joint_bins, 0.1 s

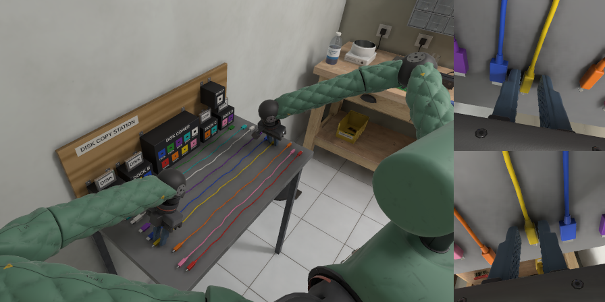R joints 108 42 -125 104 -99 77 -48, 795 -291 16, 12 -32 -94, 94 35 0, 21. L joints 107 56 -123 128 -94 89 0, 572 320 17, -12 32 -94, -94 -35 0, 21. Torso joints 588. Camera -11 442 875, 64 -40 -65, -50 -86 3

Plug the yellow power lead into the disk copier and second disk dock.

128 128 128 128 128 128 128 9 128 128 128 128 128 128 128 7 128
